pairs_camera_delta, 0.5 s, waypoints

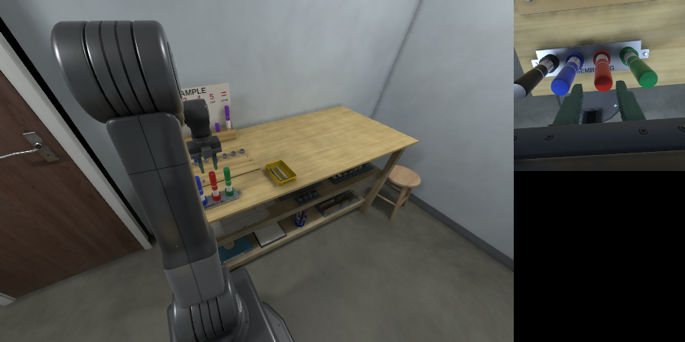R -187 -12 724, 0 76 65, 90 -28 33, 41. Base. Camera 1471, 0 -76 -65

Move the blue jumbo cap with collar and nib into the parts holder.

position x=-34 y=-21 z=-42 rotation rx=-0.1 ry=+0.0 rz=+0.0 | base forward=+0 left=+0 turn_left=+0.0
